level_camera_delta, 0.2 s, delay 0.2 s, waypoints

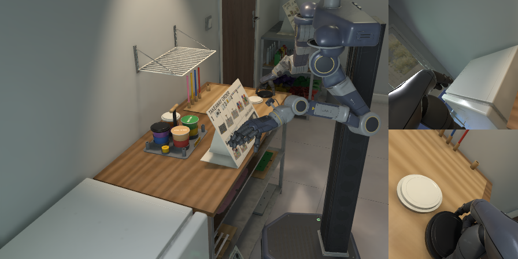R 399 987 2234, -2 100 0, -96 -2 29, 66, tips 14 -9 123, 15 100 125, 6 44 66, -10 41 59, -21 41 54. L 143 722 1176, -46 87 -20, 80 50 34, 96, tips 15 12 123, 21 -106 124, 4 -106 125, -13 -107 122, -28 -104 102. Base. Camera 1009, -2 48 88, 100 5 0

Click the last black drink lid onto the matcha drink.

R470448471500499499485t500510502i500492502m500500500r500500500l500500500 L500500501501500499500 B500500500
